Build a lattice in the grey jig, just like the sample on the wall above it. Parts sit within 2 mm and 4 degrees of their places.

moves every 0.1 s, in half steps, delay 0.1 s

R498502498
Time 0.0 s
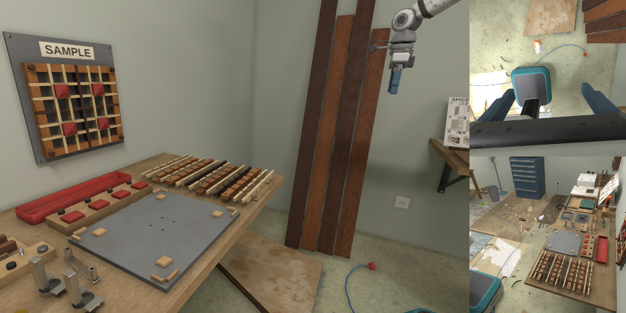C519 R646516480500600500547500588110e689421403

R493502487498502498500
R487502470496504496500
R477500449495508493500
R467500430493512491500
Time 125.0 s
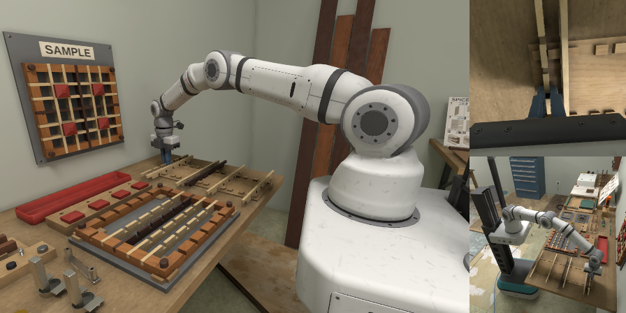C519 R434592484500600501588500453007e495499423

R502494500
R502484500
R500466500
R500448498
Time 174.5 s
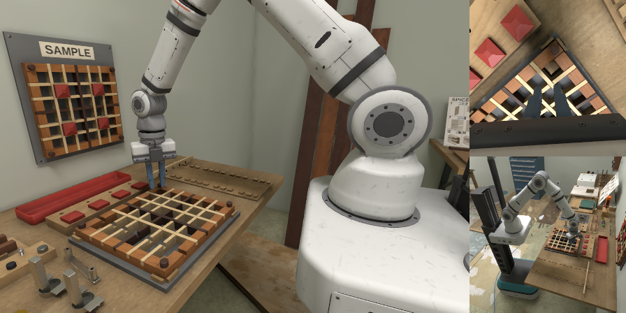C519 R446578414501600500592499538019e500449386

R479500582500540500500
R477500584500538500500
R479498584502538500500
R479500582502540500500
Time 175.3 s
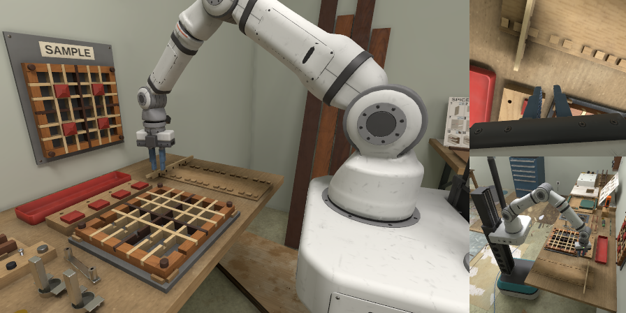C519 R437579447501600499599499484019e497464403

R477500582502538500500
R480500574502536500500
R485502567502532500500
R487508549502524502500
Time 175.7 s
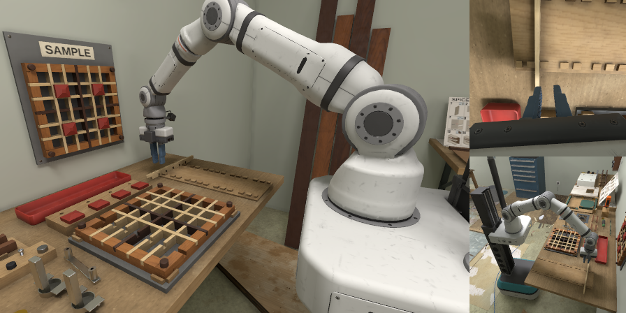C519 R433579462501600500591499460019e495474410

R492516533500516502500
R496514516500508500500
hold
hold
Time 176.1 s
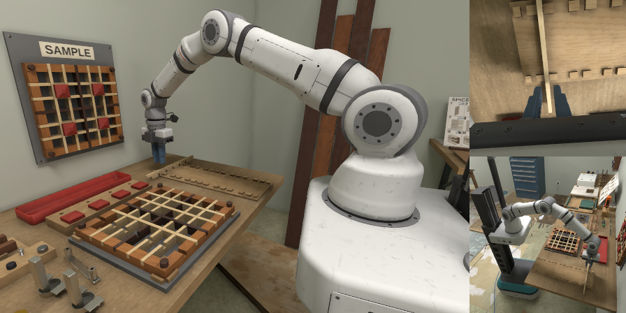C519 R432581467501600500588499453019e495479413

hold
hold
R506508515
R515518528
R522530543
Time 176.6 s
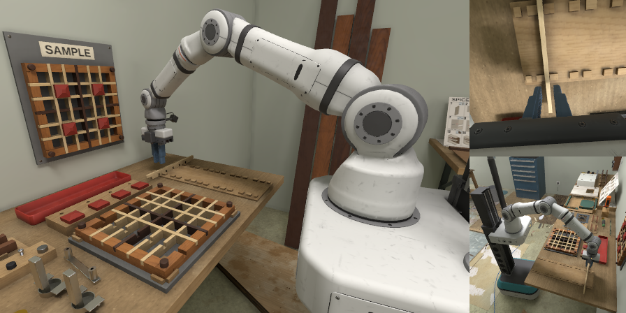C519 R433582468500600500588500453019e495480415

R523534545
R520534538
R515532526
R507524513
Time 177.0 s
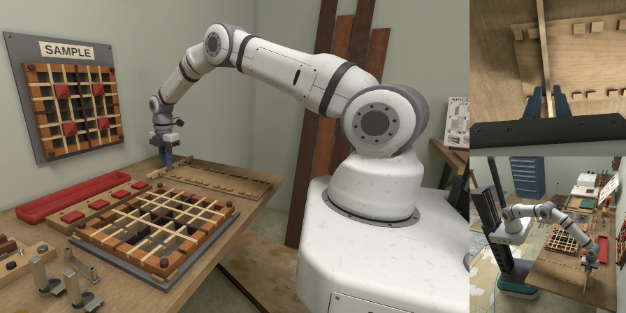C519 R437589476501600500588499453019e496487419

R504516504
hold
R500502500
R500500500500498500481
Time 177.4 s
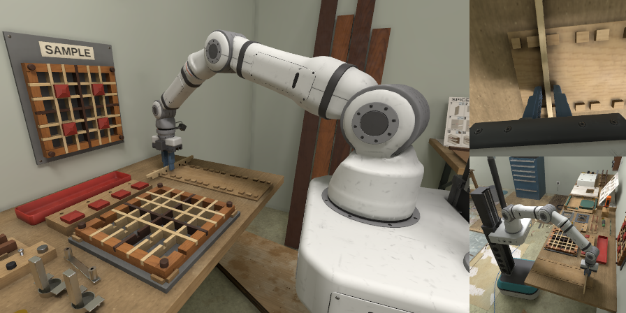C519 R438592477500600500588500453019e496488420

hold
hold
hold
R500496500
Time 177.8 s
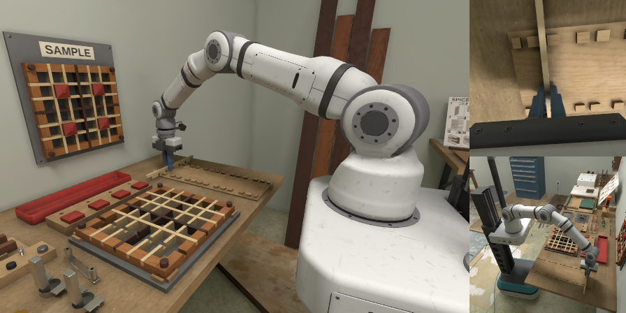C519 R438592477500600500589500454007e496488420

R500486500
R500474498
R500454498
R501440490500498500500
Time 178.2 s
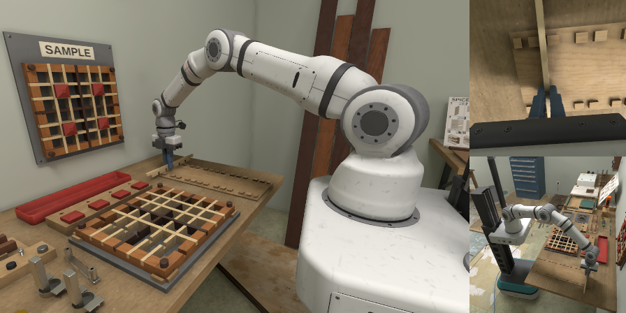C519 R438588477500600500589500454007e497485419

R506440462500486500500
R510454429500472500500
R512476405500462500500
R513490397500460500500
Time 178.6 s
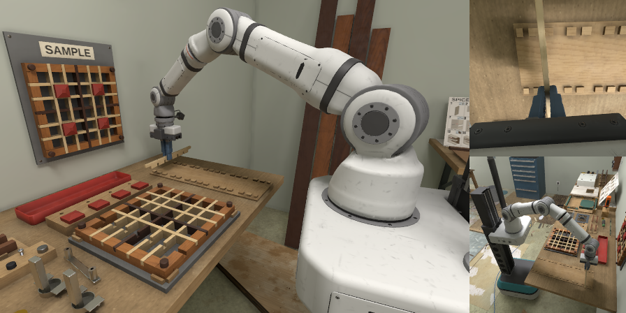C519 R439578468500600500594500465007e499471412

R513500395498458500500
R513500393498458500500
R513500393500458498500
R513500393500458498500
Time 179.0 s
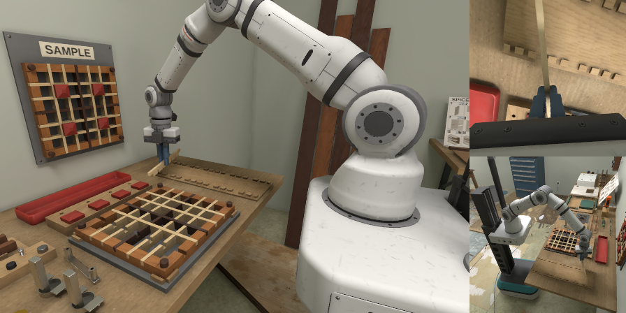C519 R441578447500600500600500493007e500460401

R513500395500458500500
R515500395498458500500
R515498395498458500500
R513498393498458498500
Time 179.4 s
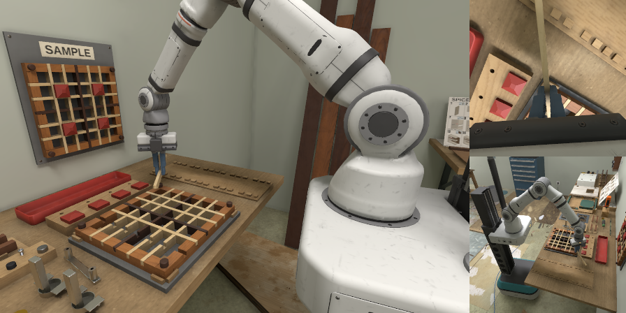C519 R444578426500600500597500523007e500452391

R513500395500458500500
R513500395500458500500
R513500395498458500500
R513500395498458500500
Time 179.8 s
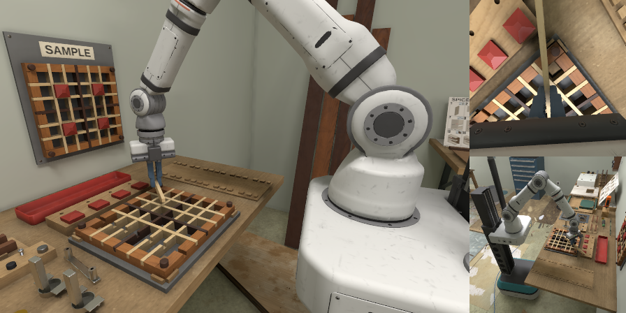C519 R447578405500600501587500550007e501446380

R513500395500458500500
R513500393500458500500
R513500393500458500500
R515502397498460498500
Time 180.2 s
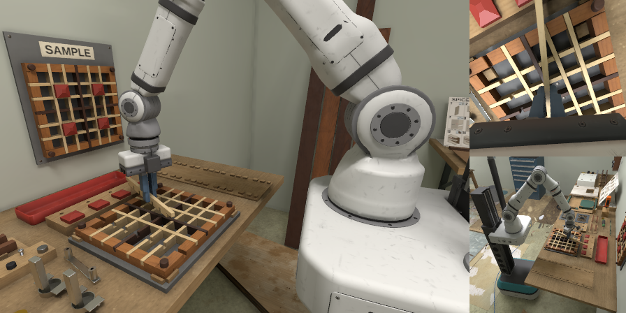C519 R449578383500600501568499573007e502443368

R514506409498464498500
R510512425498470500500
R505522450500480500500
R503524472500490500500
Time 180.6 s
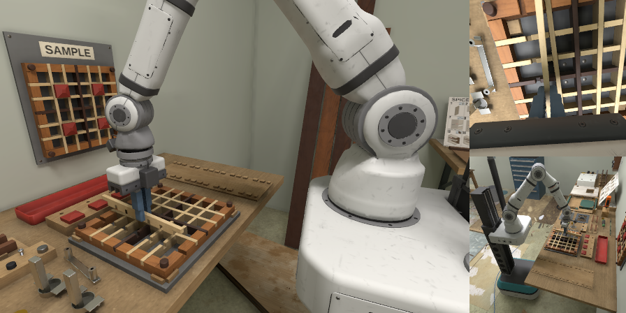C519 R452580366500600500549500587007e501442360

R501518488500496500500
hold
hold
hold
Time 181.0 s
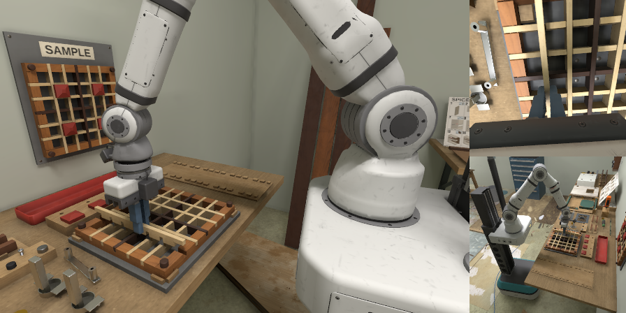C519 R452583364501600500547499588007e499444359

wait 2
R500502502
R500506502
R500510502498500500500
R500512500
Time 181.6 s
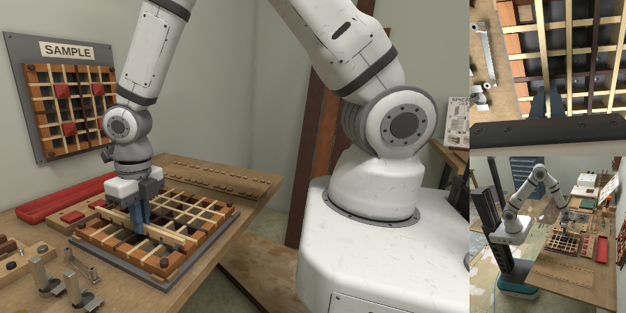C519 R452583364501600500547499588007e498444360

R500512500
R500512500
R500512500
R500512500
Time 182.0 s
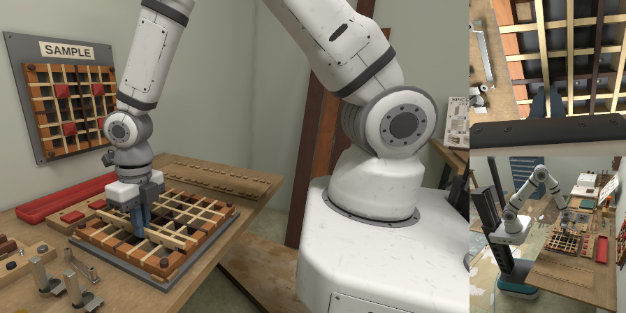C519 R452586364501600500547500588007e497446360

R500512500
R500512500
R500512500
R500514500
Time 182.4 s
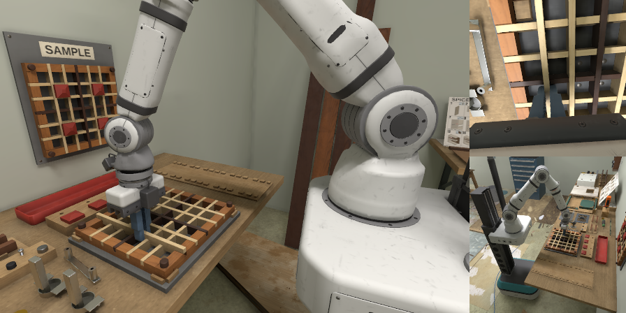C519 R452588364501600500547500588007e495448360

R500512500
R500510500
hold
hold
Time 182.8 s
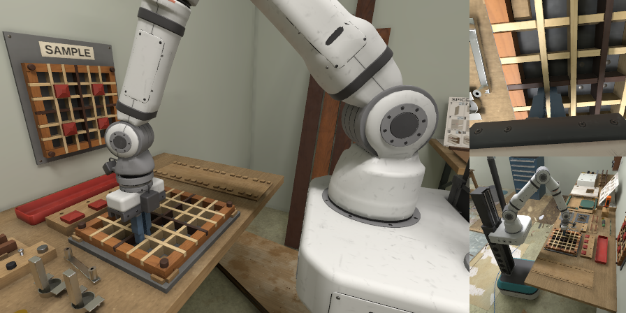C519 R452590364501600500547500588007e494448360

R500500500
hold
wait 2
R500500500500500500510
R500500500500500500509
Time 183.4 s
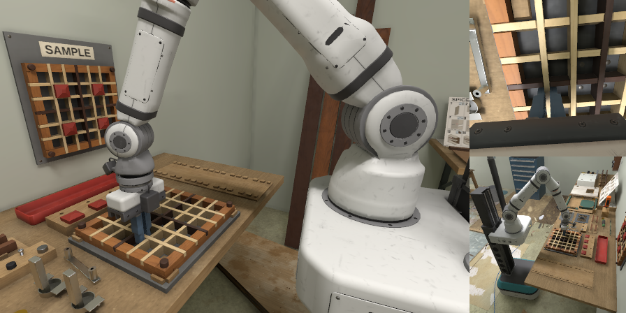C519 R452590364501600500547500588007e494448360

hold
hold
R500498500
R500486500
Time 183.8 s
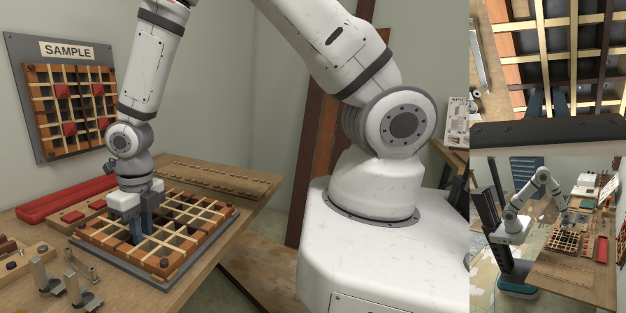C519 R452590364501600500547500588016e494448360

R500470500
R492450503
R477440510500500500536
R439454524
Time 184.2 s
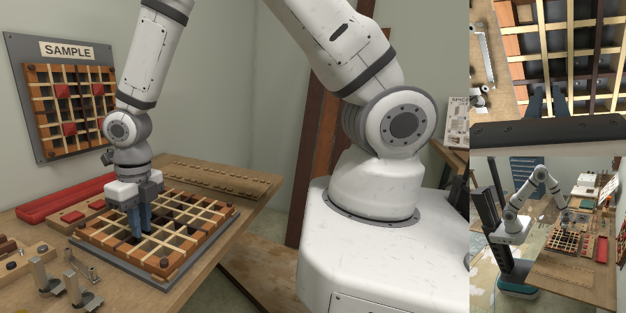C519 R450582365500600500547500588016e499444360

R408478534
R389498543
R385502544
R387500542
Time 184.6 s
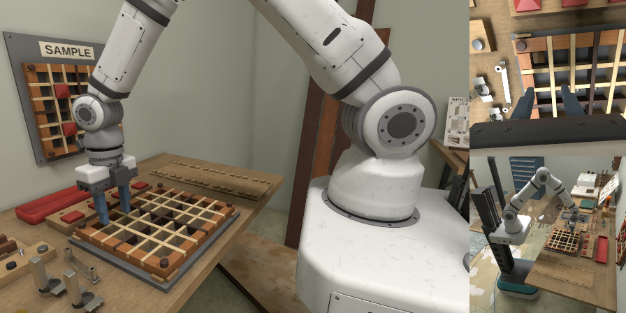C519 R430579372501600499547500588052e492451364

R387500540
R397502539
R410502535502500502500
R429500527
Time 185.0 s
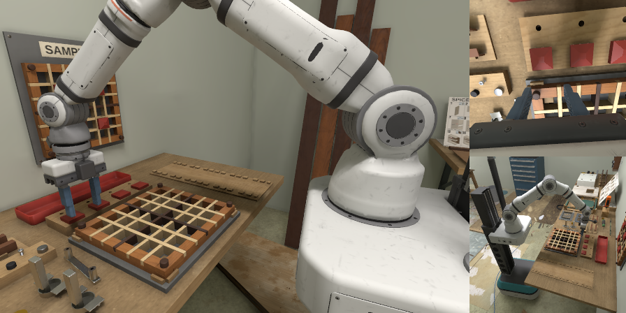C519 R409579380501600500547500588052e482464368

R448498519
R473500511
R489498505
hold
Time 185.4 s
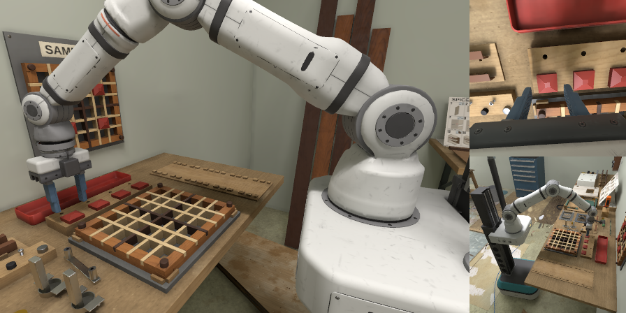C519 R402579383500600500547500588052e479470369

hold
hold
R500516500
R498532500500500498500
R498542500
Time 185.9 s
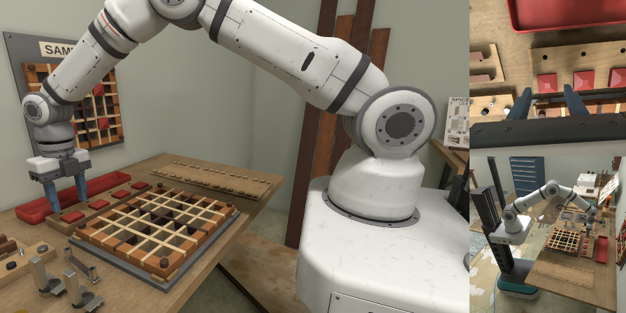C519 R402581383500600500547500588052e478472369

R498536500
R502526500
R500514500
R500508500
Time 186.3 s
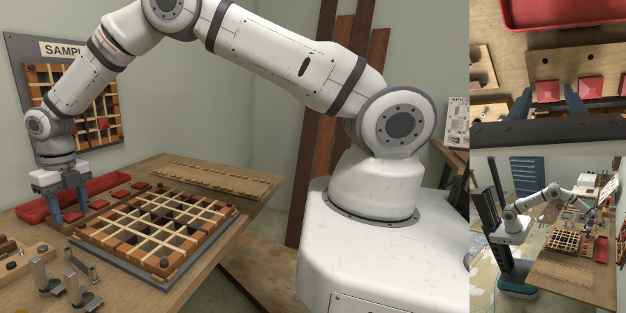C519 R402588383501600500547499588052e476475369

hold
hold
R500498500500500500460
R500498500500500500460
R500498500500500500460
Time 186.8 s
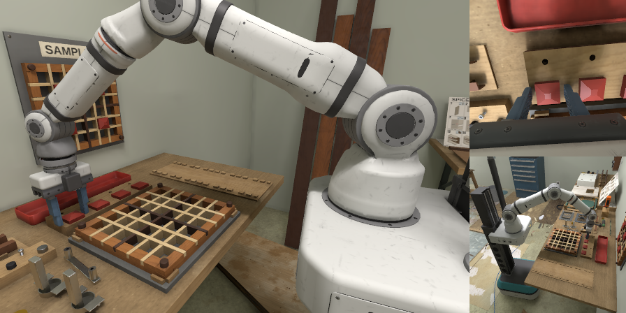C519 R402588383501600500547499588052e476476369

R502500500500500500460
R502500500500500500462
hold
R500498500
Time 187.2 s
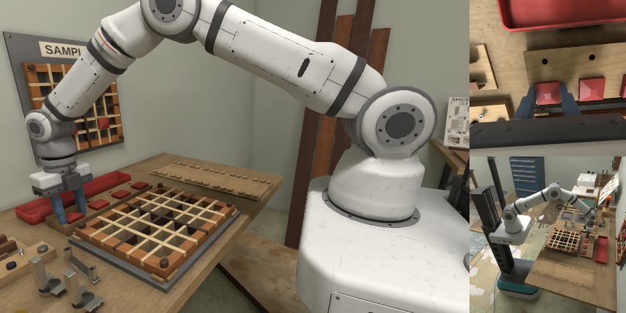C519 R402588383501600500547499588037e476475369

R500490500
R500478500
R502462498
R508452497
R533452493
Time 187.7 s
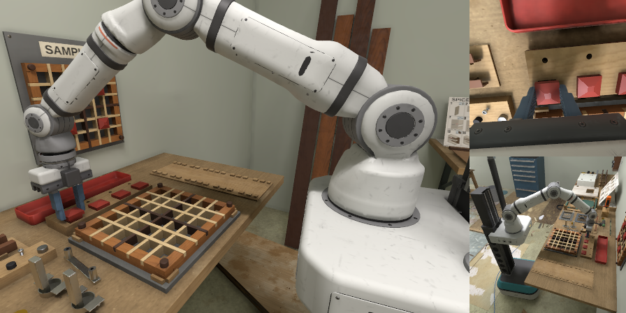C519 R402583383501600500547499588037e478471369

R561462490
R584478487
R594492486
R596500486
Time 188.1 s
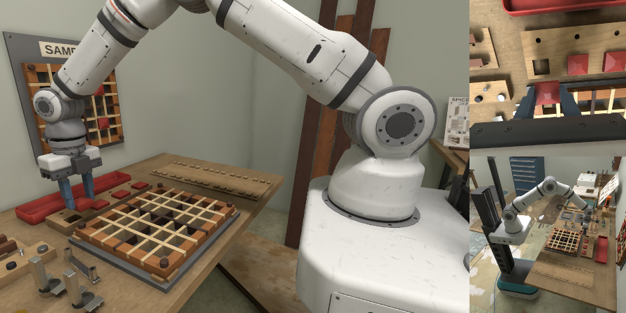C519 R414577381501600500547499588037e487458367

R594502486
R584504487
R570510489
R545516493
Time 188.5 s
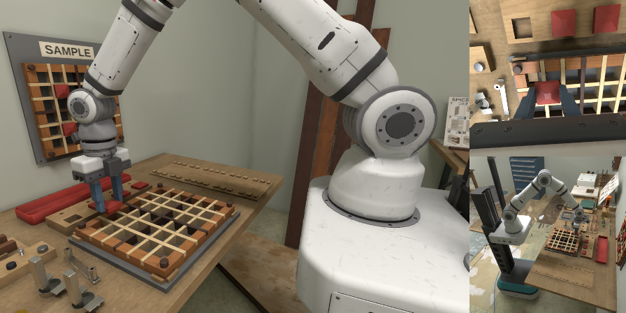C519 R432577378501600500547499588037e494449366

R526518497
R512512497
hold
hold
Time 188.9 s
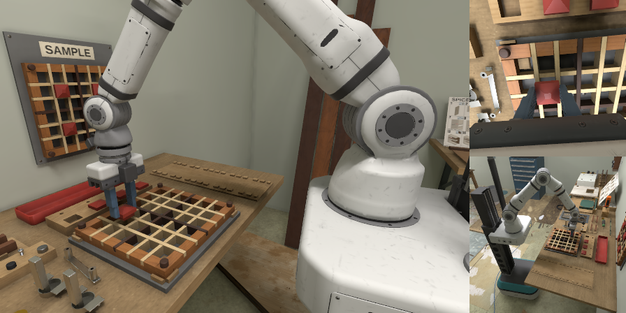C519 R437580377501600500547499588037e494449366

hold
hold
R498504502
R498510504498500502500
R498512504
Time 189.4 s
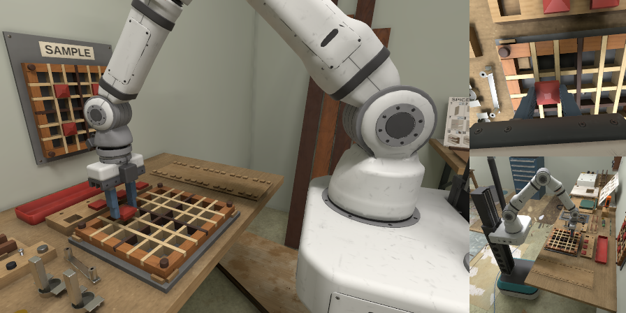C519 R437581377501600500547499588037e494450367

R500512502
R500510500
R500512498
R500512500
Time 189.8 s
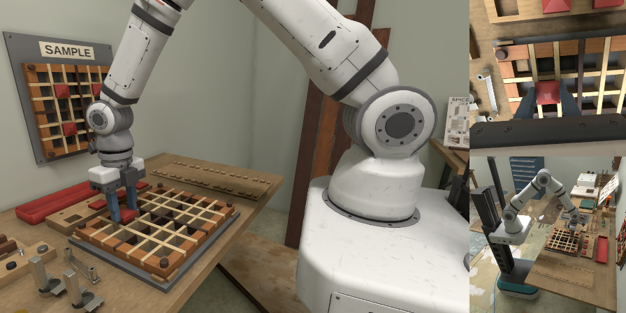C519 R437583378500600499547501588037e493451367

R500512500
R500512500
R500512500
hold
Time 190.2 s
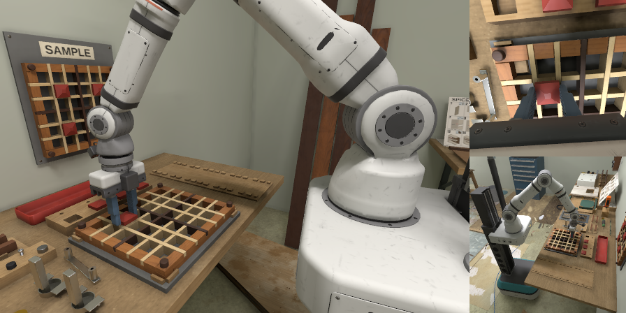C519 R437586378500600499547500588037e491452367

R500504500
hold
hold
R500500500
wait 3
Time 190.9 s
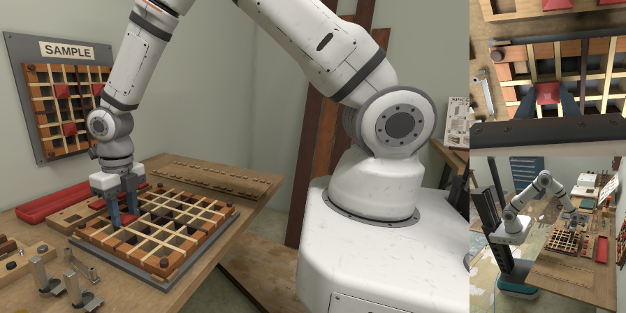C519 R437586378500600499547500588037e491452367

R500500500500500500510
R500500500500500500509
hold
hold
R500496500
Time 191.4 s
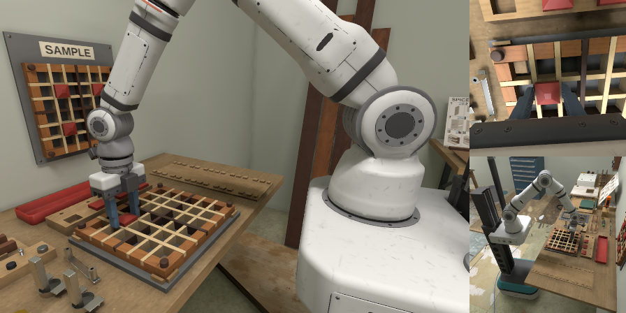C519 R437586378500600499547500588046e491452367

R500486500
R496474504
R485464512
R469464525500500500506
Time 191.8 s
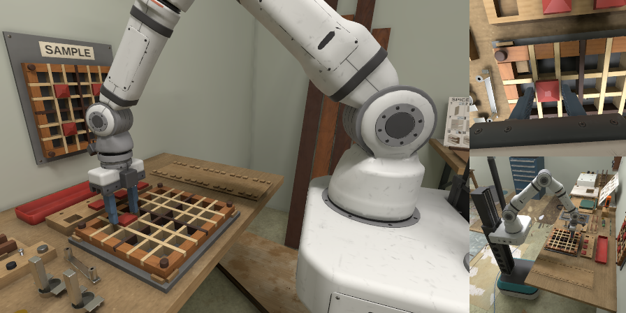C519 R436582378500600499547500588046e493451368

R447478541
R434492551
R425502558
R428502557502500500500
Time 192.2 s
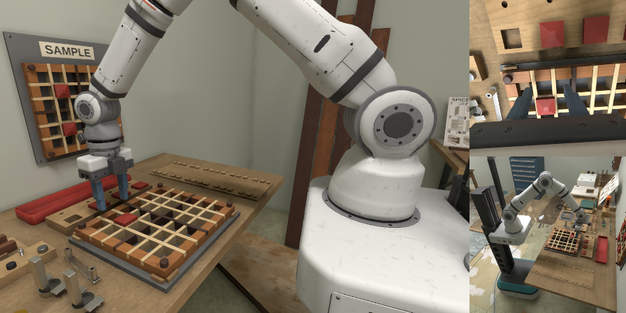C519 R423579388501600499547500588052e489456372

R434502551
R445500542
R456500534
R469500523
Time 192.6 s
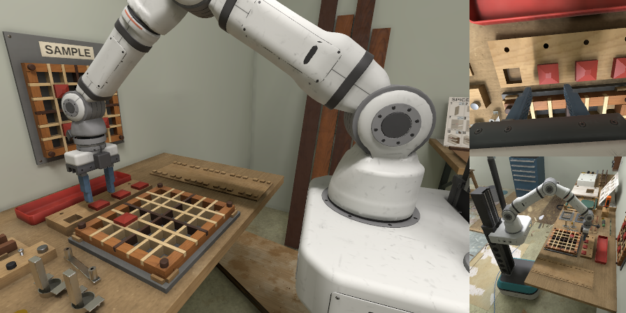C519 R412579397501600500547500588052e484465376

R485500512
hold
hold
hold
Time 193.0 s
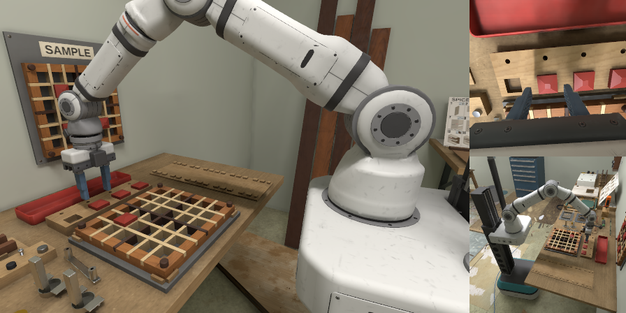C519 R410579398500600500547500588052e483467377

R500516500
R500532500
R500540500498500498500
R500534500
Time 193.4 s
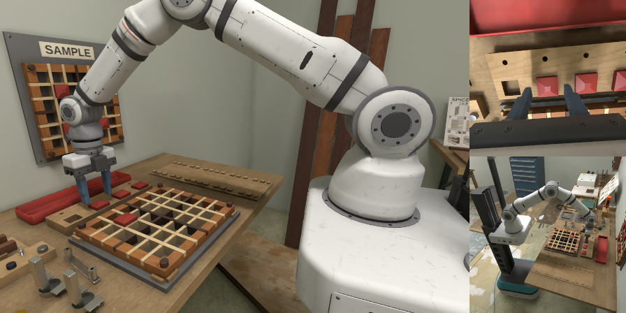C519 R410584398501600500547500588052e481470378

R500526500
R500516500
hold
hold
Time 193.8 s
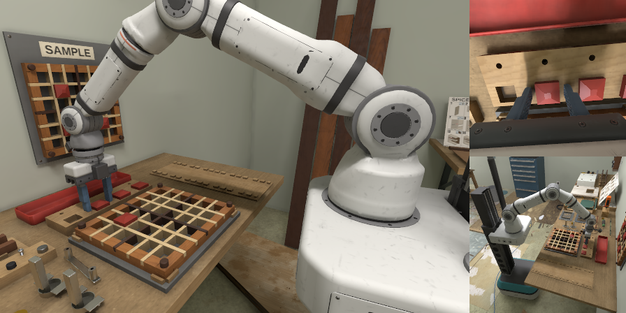C519 R410588398501600499547500588052e480472378

R500500500500500500460
R500500500500500500460
R500500500500500500460
R502500500500500500460
R502498500500500500460
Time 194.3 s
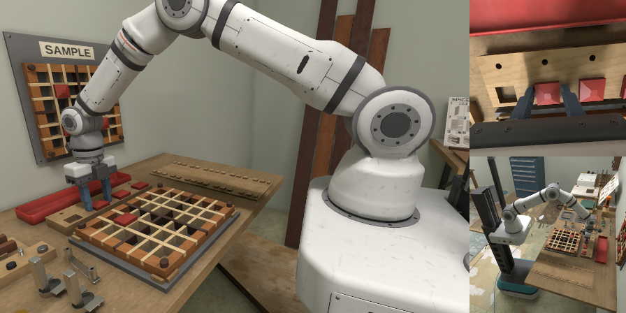C519 R410588398501600499547500588038e480472378

hold
R500498500
R500490498
R500476498
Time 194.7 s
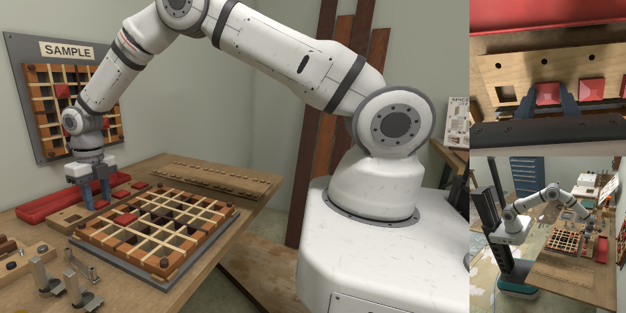C519 R410588398501600499547500588037e480472378

R502456498
R511446495
R537452478
R563468458
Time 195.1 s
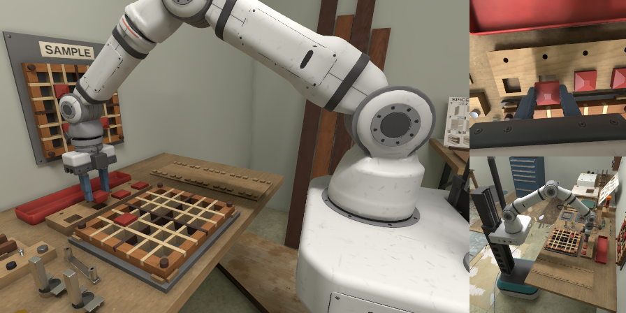C519 R412579397501600499547500588037e484464376

R584484445
R591494441
R593500439500500500500
R591500439
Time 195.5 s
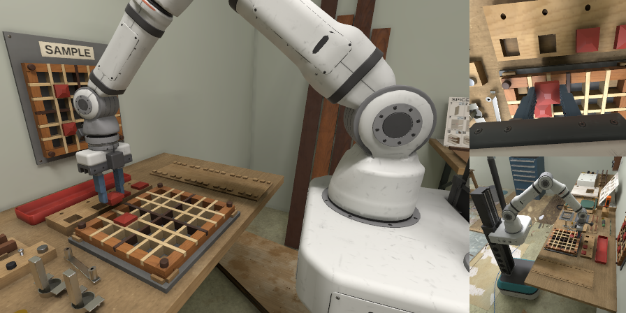C519 R430577385501600500547500588037e493451371

R591500439
R591500439
R593502439
R591502441
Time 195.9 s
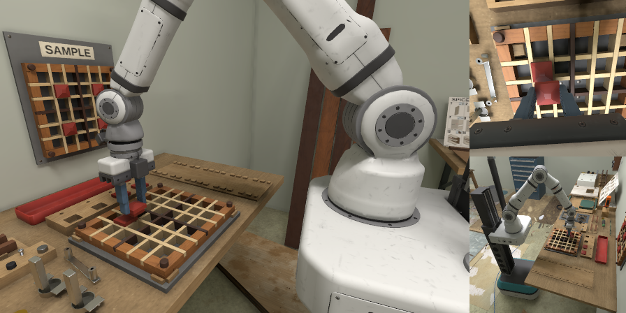C519 R448577373500600500547500588037e501442364

R580504448
R563508458
R543514470
R526518483500500500500
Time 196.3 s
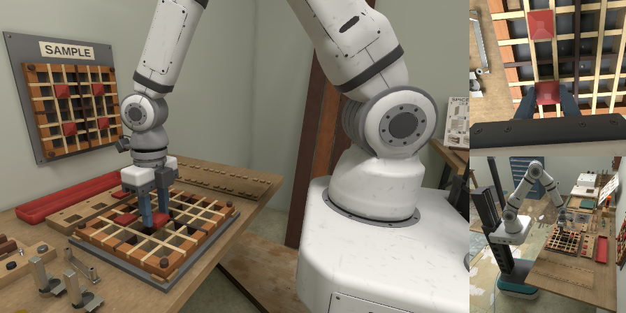C519 R461579365501600500547500588037e506438360

R511512493
R504506498
hold
hold
hold
